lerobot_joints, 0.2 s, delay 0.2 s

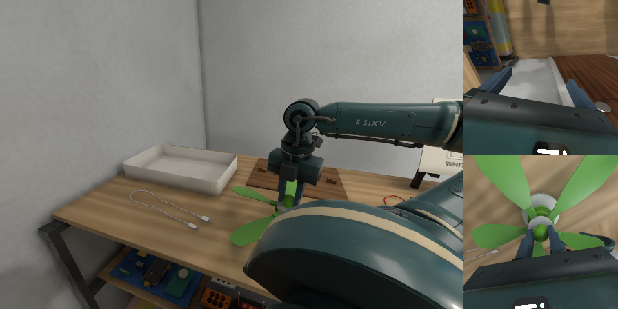R joints 61 136 -52 133 -65 88 96, 172 -457 142, 0 -1 -100, -100 3 0, 28. L joints 137 29 -119 76 -51 98 -141, 486 191 286, 0 0 -100, 0 100 0, 110. Torso joints 266. Base. Head -55 24. Camera 82 -76 428, 52 -75 -41, -82 -57 0
{"right_j1.pos": 61.0, "right_j2.pos": 135.6, "right_j3.pos": -52.2, "right_j4.pos": 133.2, "right_j5.pos": -64.7, "right_j6.pos": 87.8, "right_j7.pos": 95.9, "right_grip.pos": 26, "left_j1.pos": 137.5, "left_j2.pos": 29.1, "left_j3.pos": -119.2, "left_j4.pos": 76.0, "left_j5.pos": -50.6, "left_j6.pos": 98.0, "left_j7.pos": -141.1, "left_grip.pos": 100, "t1.pos": 265.7, "forward.pos": 0.0, "left.pos": 0.0, "turn_left.pos": 0.0, "pan.pos": -55.3, "tilt.pos": 24.3}

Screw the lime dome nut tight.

{"right_j1.pos": 58.4, "right_j2.pos": 137.6, "right_j3.pos": -51.9, "right_j4.pos": 133.8, "right_j5.pos": -63.8, "right_j6.pos": 84.6, "right_j7.pos": 145.6, "right_grip.pos": 0, "left_j1.pos": 137.5, "left_j2.pos": 29.1, "left_j3.pos": -119.2, "left_j4.pos": 76.0, "left_j5.pos": -50.6, "left_j6.pos": 98.1, "left_j7.pos": -141.1, "left_grip.pos": 100, "t1.pos": 265.7, "forward.pos": 0.0, "left.pos": 0.0, "turn_left.pos": 0.0, "pan.pos": -55.2, "tilt.pos": 24.3}
